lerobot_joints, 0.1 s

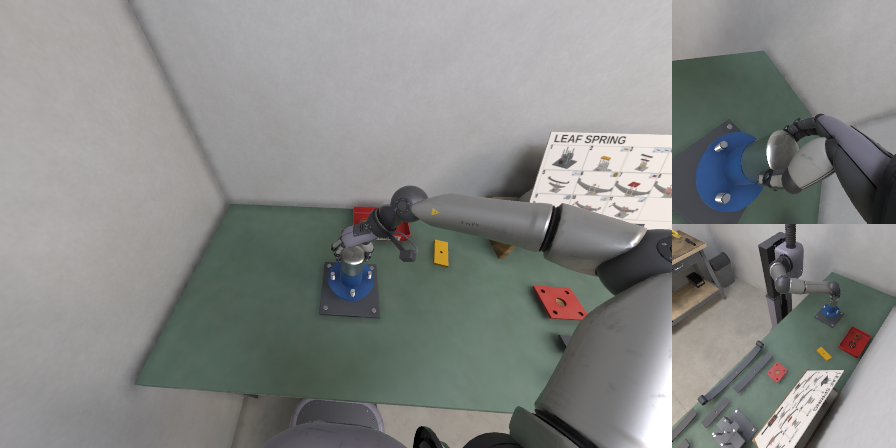R joints 116 43 59 108 133 44 131, 432 -15 175, 1 0 -100, -2 100 0, 49, tips 13 8 104, 19 70 105, 3 70 105, -9 36 47. Torso joints 834. Base. Head 4 49. Camera 125 4 645, 66 5 -75, 7 -100 0
{"j1.pos": 116.3, "j2.pos": 43.2, "j3.pos": 58.6, "j4.pos": 108.4, "j5.pos": 133.0, "j6.pos": 43.9, "j7.pos": 130.6, "grip.pos": 61, "thumb_x.pos": 13.1, "thumb_y.pos": 8.3, "thumb_z.pos": 104.4, "index_x.pos": 18.9, "index_y.pos": 70.0, "index_z.pos": 105.0, "middle_x.pos": 3.2, "middle_y.pos": 70.1, "middle_z.pos": 104.7, "ring_x.pos": -8.9, "ring_y.pos": 35.7, "ring_z.pos": 47.3, "t1.pos": 834.2, "forward.pos": 0.0, "left.pos": 0.0, "turn_left.pos": 0.0, "pan.pos": 4.3, "tilt.pos": 48.6}

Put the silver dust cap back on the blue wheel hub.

{"j1.pos": 116.9, "j2.pos": 43.3, "j3.pos": 58.6, "j4.pos": 108.7, "j5.pos": 133.2, "j6.pos": 44.5, "j7.pos": 131.1, "grip.pos": 43, "thumb_x.pos": 18.5, "thumb_y.pos": 60.3, "thumb_z.pos": 81.5, "index_x.pos": 17.7, "index_y.pos": 42.3, "index_z.pos": 98.8, "middle_x.pos": 4.1, "middle_y.pos": 43.1, "middle_z.pos": 96.2, "ring_x.pos": -8.4, "ring_y.pos": 35.3, "ring_z.pos": 47.6, "t1.pos": 833.6, "forward.pos": 0.0, "left.pos": -0.2, "turn_left.pos": 0.0, "pan.pos": 4.3, "tilt.pos": 48.6}
